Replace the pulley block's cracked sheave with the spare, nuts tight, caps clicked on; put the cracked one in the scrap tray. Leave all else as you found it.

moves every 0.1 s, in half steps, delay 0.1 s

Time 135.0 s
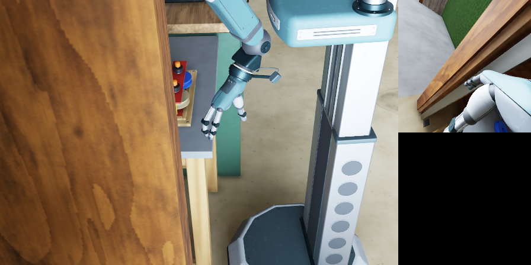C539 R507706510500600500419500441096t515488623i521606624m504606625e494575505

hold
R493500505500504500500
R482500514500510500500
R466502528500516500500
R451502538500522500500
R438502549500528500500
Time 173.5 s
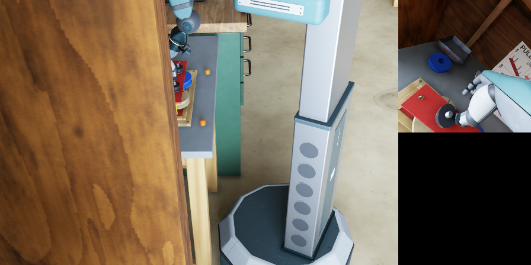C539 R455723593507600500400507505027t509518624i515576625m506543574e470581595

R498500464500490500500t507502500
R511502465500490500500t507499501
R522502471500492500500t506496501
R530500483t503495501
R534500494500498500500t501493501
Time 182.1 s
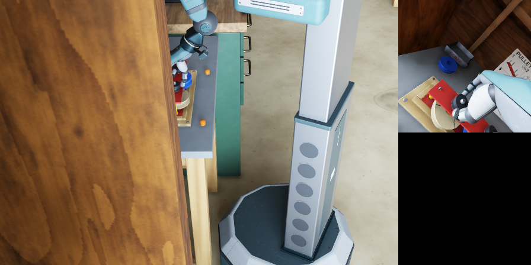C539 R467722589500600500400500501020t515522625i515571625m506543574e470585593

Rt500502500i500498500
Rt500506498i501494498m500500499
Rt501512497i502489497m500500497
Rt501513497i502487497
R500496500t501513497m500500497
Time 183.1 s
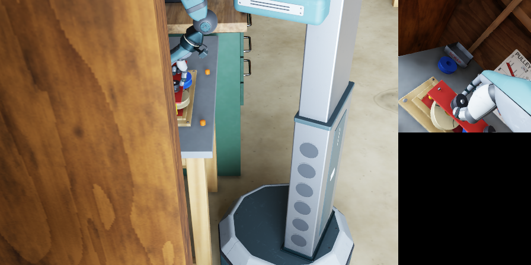C539 R467721589500600500400500501017t515524624i515569625m507543567e470584593

hold
hold
R501486502m500501498
R501476502
R500470500
R500470500
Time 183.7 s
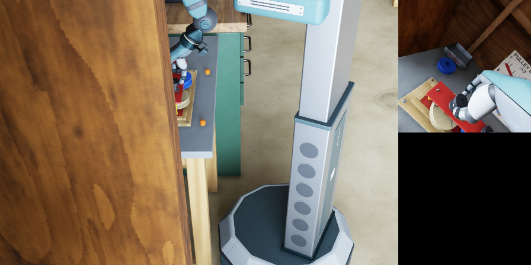C539 R467718589500600500400500501017t515524624i515569625m507544563e471579593

R507470497
R519474494500498500500
R534484488500496500500
R550496480500492500500
R571512472500490500500
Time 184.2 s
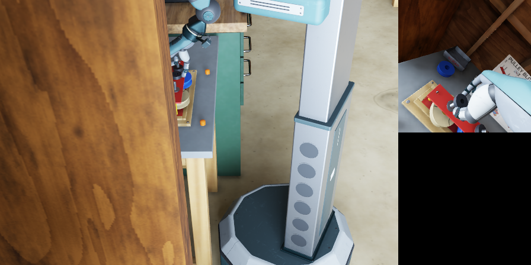C539 R471712588500600500400500499017t515524624i515569625m507544563e472576591

R581530470500488500500
R571560474500488500500
R552584480500490500500
R537596484500492500500
R528592488500494500500
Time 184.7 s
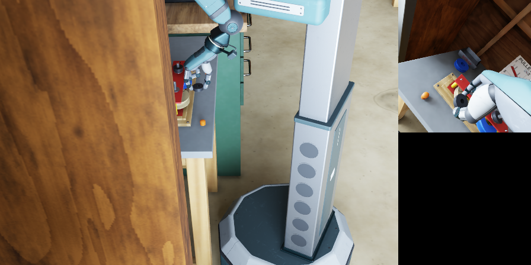C539 R488726581500600500401500489017t515524624i515569625m507544563e469601583

R517576493
R507556497
R502536499
R500522500500500500500
hold
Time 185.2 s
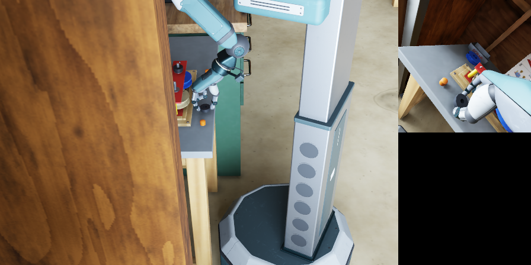C539 R491742580500600500401500487017t515524624i515569625m507544563e471615581

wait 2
Rt500509498i501490498
Rt500503499i500497499
Rt500499500i500501500
Rt500497500i500503500
Rt500495500i500505500
Rt500494500i500506500m500499505
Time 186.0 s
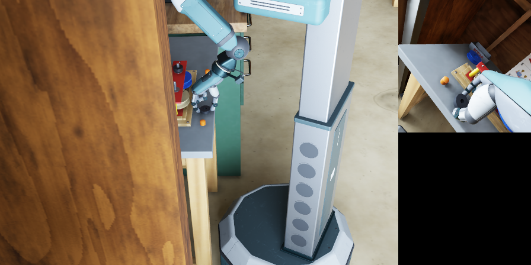C539 R491742580500600500401500487021t515522624i515572625m507544563e471616581

Rt500496500i500504500m500500506
Rm500500506
Rm500500506
hold
Rm500500503
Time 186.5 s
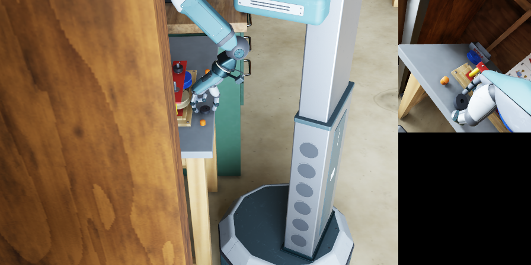C539 R491742580500600500401500487028t515517624i515576625m507544572e471616581

hold
hold
R500480500
R499458503m500500501
R495432509500504500500
R492414517500508500500
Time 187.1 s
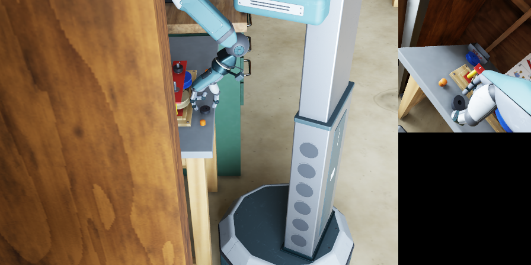C539 R491736580500600500401500487028t515517624i515576625m507544574e469608582

R486400523498512501500
R482400529497518499500
R477420538495526498500
R475448543490532498500
R476474545488536498500
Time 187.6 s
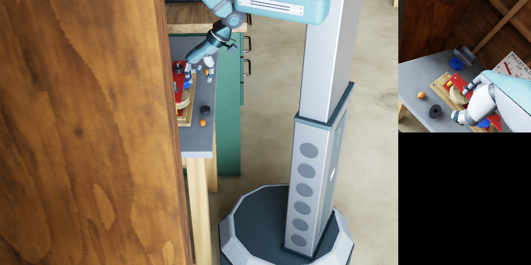C539 R486714587501600497400501504028t515517624i515576625m507544574e470584593

R478488544487536499500
R477496543486536502500
R477500543486536502500
R478502544486536504500
R478500544486536504500
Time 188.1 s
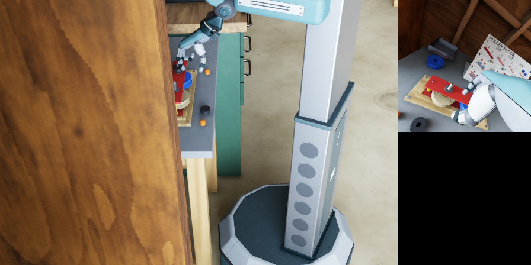C539 R480711598497599485407503536028t515517624i515576625m507544574e472580606

R480500545486536504500
R479502546485536506500
R477502547486536508500
R477502547486534508500
R478502549486534508500
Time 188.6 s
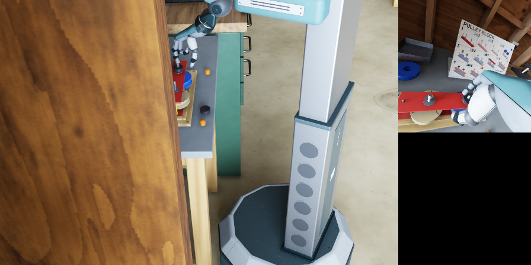C539 R474712609485596475423505563028t515517624i515576625m507544574e475579617

R479506548487534510500
R484512539487534514500
R489520531486532517500
R495530519486528519500
R502536510486526519500
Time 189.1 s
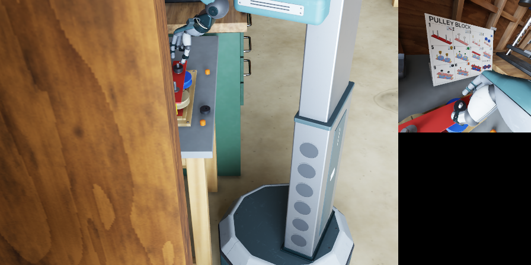C539 R469715618466589469444507582028t515517624i515576625m507544574e476587624

R504536505490520517500
R503530503493514514500
R503526501497508508500
R503524501
hold
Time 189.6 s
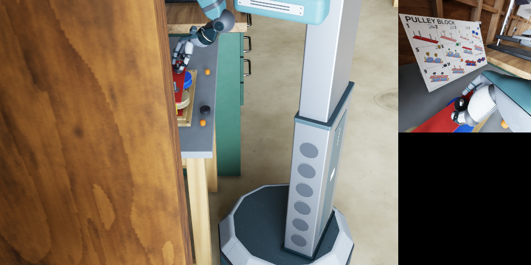C539 R468723619452582469454507589028t515517624i515576625m507544574e475600626

R502506499500500500500
R500500500
hold
Rt500505500i500495500
hold
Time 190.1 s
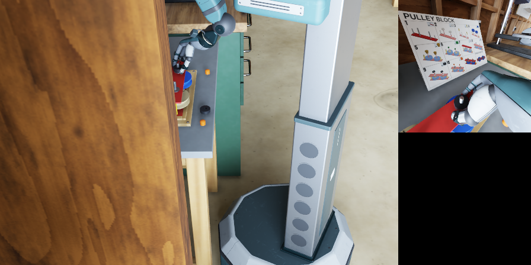C539 R469724619452582469454507589026t515518624i515575625m507544574e475601626

Ri500495500
Rt500503500i500495500
Rt500503500i500495500
Rt500503500i500495500
Rt500499500i500499500
Rt500507499i501492498m500500498
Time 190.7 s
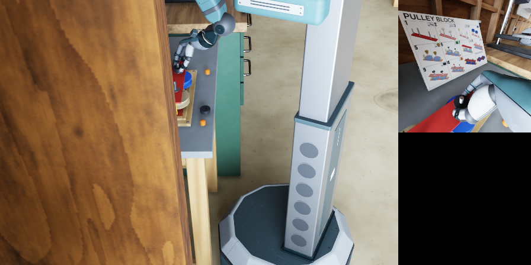C539 R469724619452582469454507589017t515524624i515568625m507544573e475601626

Rt501515497i502484496m500500497
Rt502520495i503480494m500500497
R500500500503496497500m500500497
R495498498516474478500t501521494i503479493m500500497
R490496498528450459500m500500497
R487494495537434454500m500500497
R489496494539426459500m500500497
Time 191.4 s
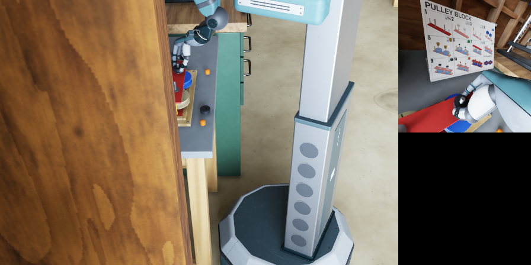C539 R468724619481595474432506573016t517524624i515567625m507544568e475590624

R491498493540422467500
R494498492541422474500m500500497
R496500491544420481500
R498500490543424488500
R499500494528452494500t499521494m500501498
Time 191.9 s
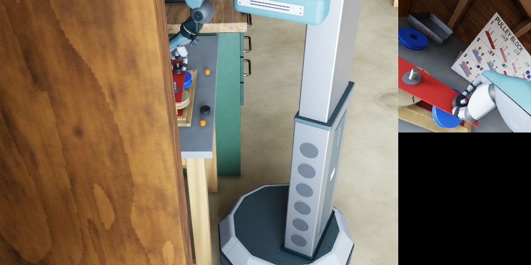C539 R468724618508599511401507515016t517524624i515567625m507544564e474583618

hold
hold
R500500500500500500500
Rt499516496i503485496
Rt500505499i501495499
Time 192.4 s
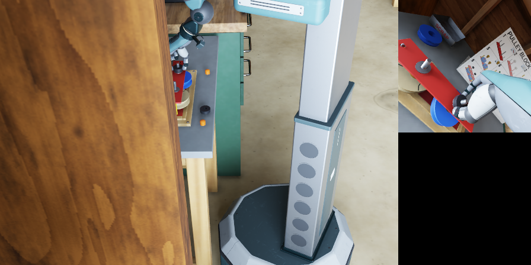C539 R468724618508598516400507507017t517524624i515567625m507545563e474583617

Rt501499500i500501500
Rt500497500i499503500
Rt500495500i500505500
Rt499494500i500508500m500499505
Rt499496500i501506500m500499506
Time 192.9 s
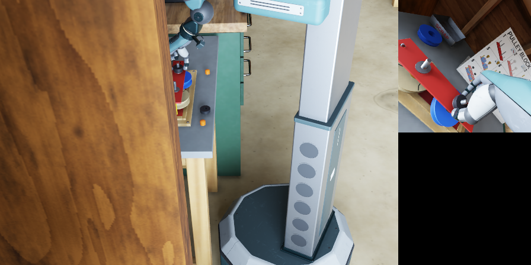C539 R468724618508598516400507507025t517519624i515573625m507544564e474583617

Ri500503500m499500506
R500500500500502500500t499500500m499500506
R501500502494510501500m500500505
R499500503487520501500m500500504
R500500504486524502500m500500502
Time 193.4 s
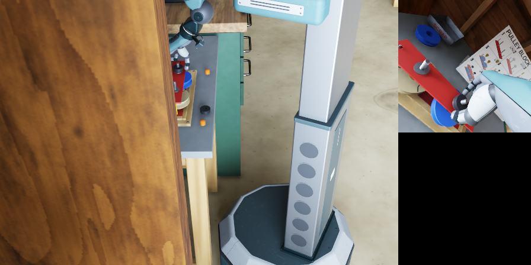C539 R468724618509599511401507514028t515517624i515576625m506544573e474583618

R500498504486526504500
R502498504486526504500
R501500506486526504500
R493500520490520502500
R486500534496514502500
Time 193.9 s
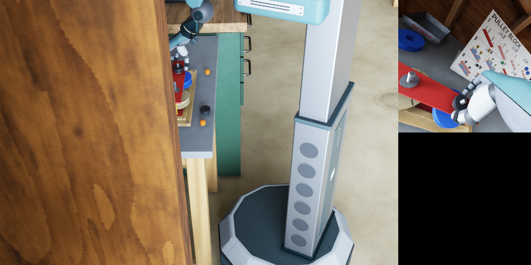C539 R467724620507600498406507534028t515517624i515576625m506544574e475583621

R481500537500508500500
R477500532500506500500
R470500522t499505500
R464500513t500507500
R461500501501494502500t503509500
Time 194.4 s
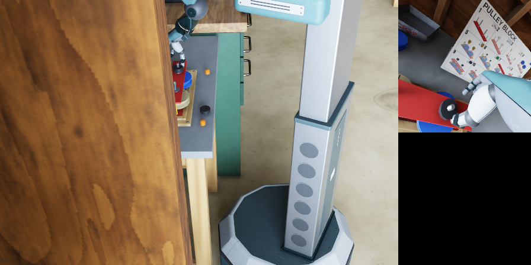C539 R461724626507600497408508539033t510512624i515576625m506544574e477582624

R464500487503492501500t505509499
R474500474500490500500t507507499
R485500465500490500500t507503500
R499500463500490500500t506499501
R511500465500492500500t501497501
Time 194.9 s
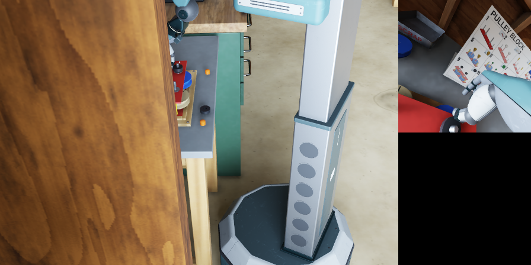C539 R456724620507600498405507531021t517524624i515576625m506544574e474581618

R522500471500494500500t500494501
R529500481t499494500
R534500494500502500500t498492500
R535500505500504500500t496491500
R529500516500506500500t494492501
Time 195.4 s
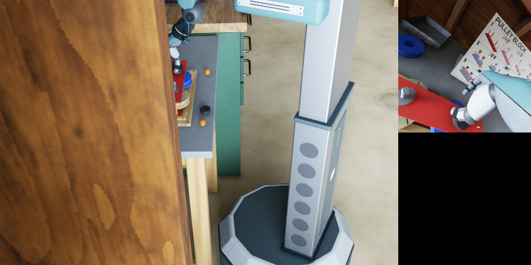C539 R462724616507600498405507530026t521519624i515576625m506544574e474582617

R524500525500508500500t492494501
R513500529500510500500t491498500
R504500533500508500500
R492500532500506500500t496503499
R483500527500506500500t499504500
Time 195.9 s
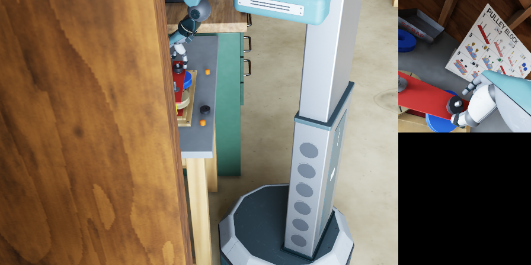C539 R465724623507600497407507537033t511512624i515576625m506544574e476582623

R476500519t501504500
R472500512500500500500t502504500
R466498502500496500500t504506500
R467500488500492500500t505506500
R472500475500490500500t507506500
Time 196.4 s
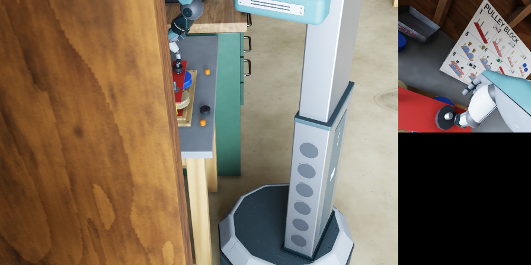C539 R458724625507600497407507536028t509517624i515576625m506544574e476581622

R485500465500490500500t509503500
R499500463500492500500t509500501
R514502466500492500500t507497501
R525502472t504495501
R529500481t501495500
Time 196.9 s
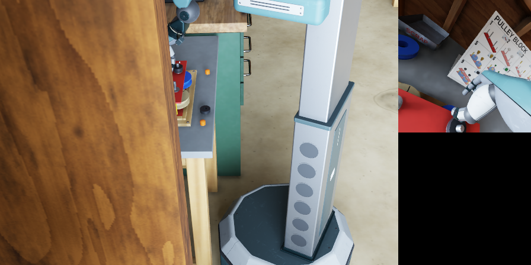C539 R458724617507600498404507529022t520523624i515576625m506544574e474581616

R533500495t498493501
R537502504500504500500t496493501
R538502512500506500500t494493500
R537502515500508500500t494494500
R524500511t493497500
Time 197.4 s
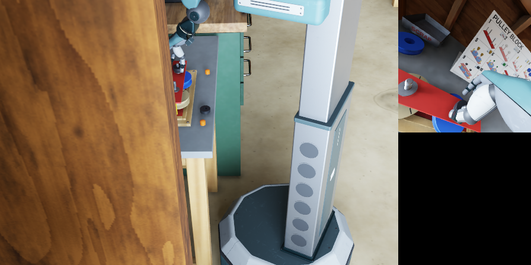C539 R466724618507600498406507532030t517515625i515576625m506544574e475583619

Rt497501500
Rt499503500
Rt501503500
R497500503
R492498517500504500500
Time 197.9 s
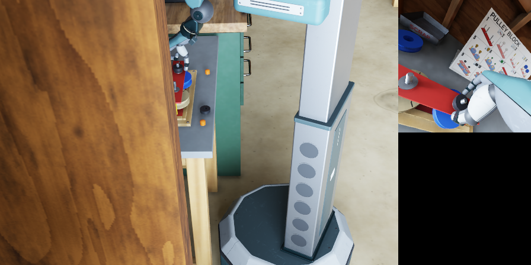C539 R467724619507600498406507533028t515517625i515576625m506544574e475583620

R484496529500508500500
R481496532500508500500
R478498529500506500500
R471498523t499506499
R465498515t501509499
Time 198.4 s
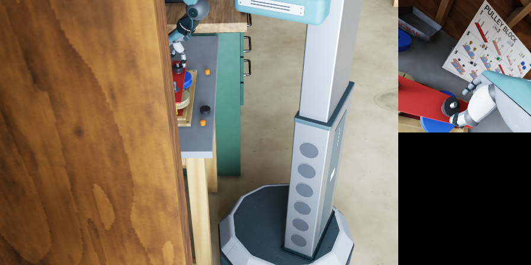C539 R463723625507600497408508538034t512511625i515576625m506544574e477581624

R463498501501496502500t503510499
R466498486501494502500t506510499
R474500474500492500500t508507500
R486502467500490500500t508502500
R498500466500490500500t505499501
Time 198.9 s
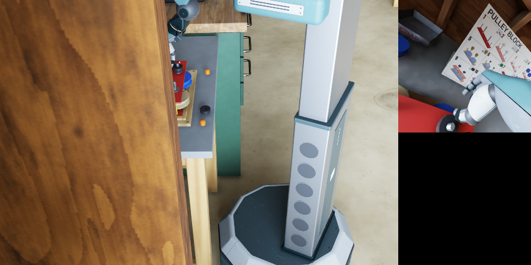C539 R456723621507600498406507532022t516523623i515576625m506544574e475581619

R510500467500492500500t503497501
R521500473t500496501
R527500482500498500500t497496500
R532500493500500500500t496493500
R535500505500504500500t495492501
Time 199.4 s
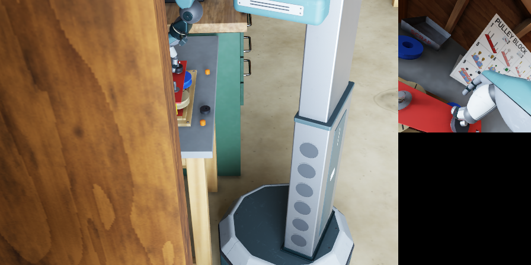C539 R460723616507600498404507529022t520523624i515576625m506544574e474581616

R531500515500508500500t493491501
R524500525500508500500t491492500
R511500530500508500500t490496500
R501500532500508500500t492500499
R492500532500508500500t495503500
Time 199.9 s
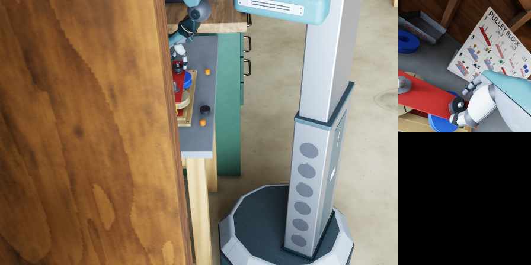C539 R465723622507600497407507536034t512512624i515576625m506544574e476582622

R484500529500506500500t498504500
R476500519t500505500
R472500510t502505500
R467500499500496500500t504505500
R467498488500492500500t506506500
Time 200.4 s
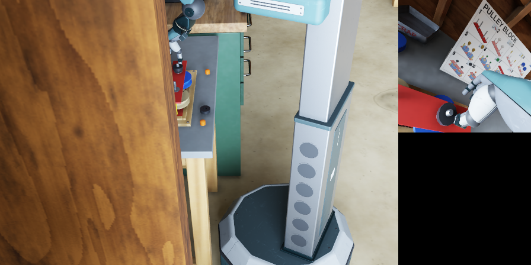C539 R459723626507600497407507537030t508515624i515576625m506544574e476581623

R474500476500490500500t508506500
R486500467500490500500t509503500
R499502463500492500500t508500500
R514502466500492500500t506497501
R523500473t502496501
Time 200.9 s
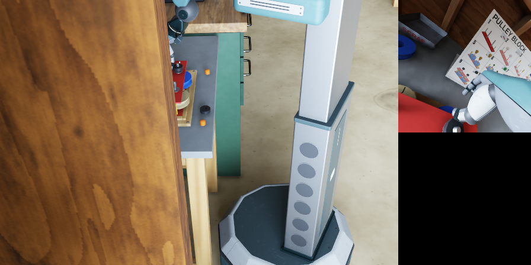C539 R456723618507600498405507529022t518523624i515576625m506544574e474581617

R530500483t500494501
R532500493500502500500t498492501
R535502505500504500500
R531502515500506500500t494492500
R526502524500508500500
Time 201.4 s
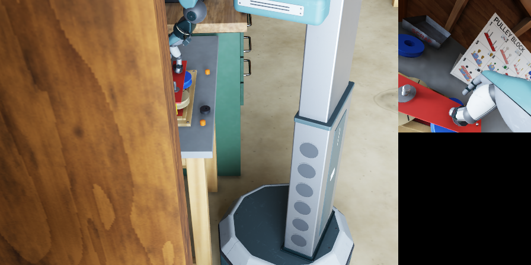C539 R464723617507600498405507531029t522516625i515576625m506544574e474582618

R513500529500510500500t491497499
R504500533500510500500t492500499
R492498532500508500500t493503500
R482498529t496505500
R474500520t499505500
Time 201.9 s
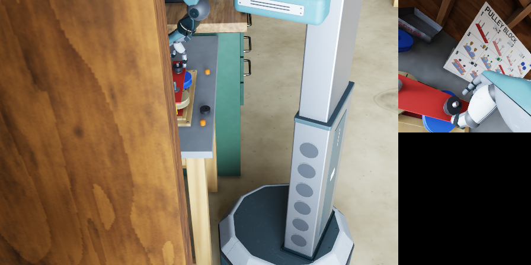C539 R464723625507600497408507538033t511512624i515576625m506544574e477581624

R470500511t501506500
R467500499500496500500t503507500
R468500487500494500500t505506500
R474500476500492500500t507505500
R486500467500490500500t508503501
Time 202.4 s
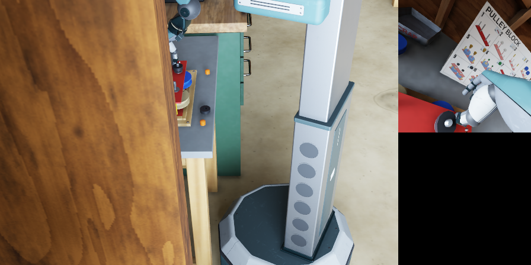C539 R456723624507600498406507534024t510521623i515576625m506544574e476581621

R499500463500490500500t508500501
R513502464500492500500t507497501
R523502473t504496500
R530500483t501495500
R534500494t498493501
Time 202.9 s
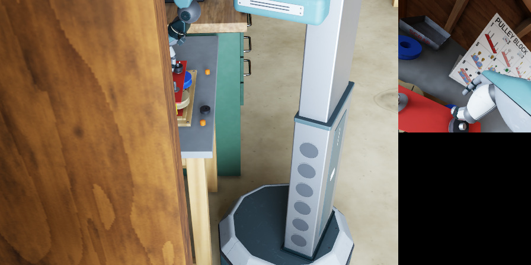C539 R459723616507600498404507528024t520521624i515576625m506544574e474581616

R534500503500504500500t497494500
R536502513500508500500t495494500
R536502517500508500500t493495500
R525500513t493498500
R511500504500502500500t496501500
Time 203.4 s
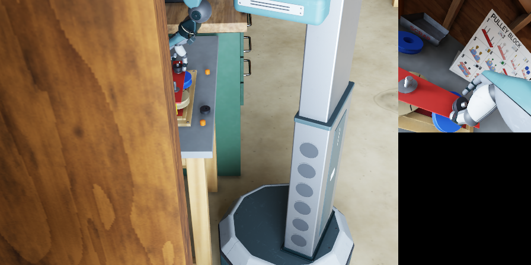C539 R467723619507600498406507533031t515515624i515576625m506544574e475582620

Rt499502500
Rt501502500
R497498503t501502500
R492498517500504500500
R487496530500506500500
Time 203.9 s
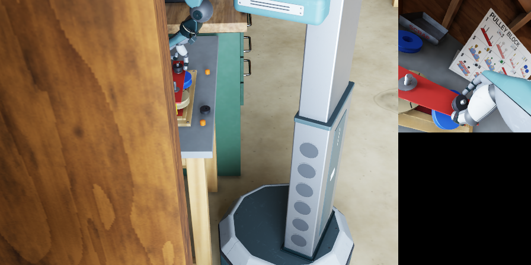C539 R467723620507600498406507534028t515517624i515576625m506544574e475582621

R482498534500508500500
R479498531
R471498523t500506499
R466498512t501508499
R463498501501498502500t503509500
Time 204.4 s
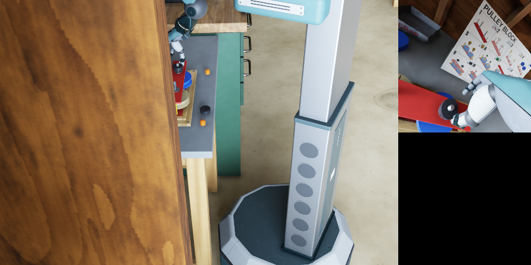C539 R461723626507600497408507537032t510513624i515576625m506544574e477581624

R467500488500494500500t506509500
R474500476500492500500t508507500
R486500467500490500500t509503500
R499500463500490500500t507499501
R511500465500492500500t503496501
